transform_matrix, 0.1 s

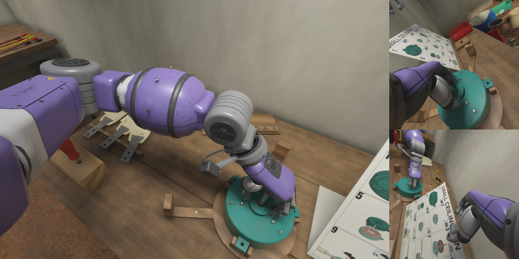R 463 -332 322, 0 0 -100, 61 79 0, 16, tips 17 25 106, 17 69 108, 6 44 74, -10 40 66. L 373 8 89, 0 0 -100, -11 99 0, 38, tips 16 -21 124, 24 -73 125, 6 -73 125, -10 -43 56. Base. Head 32 47. Camera 161 42 492, 58 36 -73, 53 -85 0
right matrix: -0.792 0.610 0.003 0.463 0.610 0.792 0.002 -0.332 -0.001 0.004 -1.000 0.322; gripper: 0.016; thumb: 0.017 0.025 0.106; index: 0.017 0.069 0.108; middle: 0.006 0.044 0.074; ring: -0.010 0.040 0.066
left matrix: -0.993 -0.114 0.000 0.373 -0.114 0.993 0.001 0.008 0.000 0.001 -1.000 0.089; gripper: 0.038; thumb: 0.016 -0.021 0.124; index: 0.024 -0.073 0.125; middle: 0.006 -0.073 0.125; ring: -0.010 -0.043 0.056
base: 0.000 0.000 0.000
head: 0.564 0.820

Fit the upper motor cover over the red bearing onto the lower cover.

right matrix: -0.792 0.610 0.003 0.463 0.610 0.792 0.002 -0.332 -0.002 0.004 -1.000 0.322; middle: 0.006 0.043 0.074
left matrix: -0.990 -0.140 0.000 0.372 -0.140 0.990 0.001 0.007 0.000 0.001 -1.000 0.090; gripper: 0.023; thumb: 0.018 -0.055 0.112; index: 0.022 -0.054 0.120; middle: 0.006 -0.056 0.119
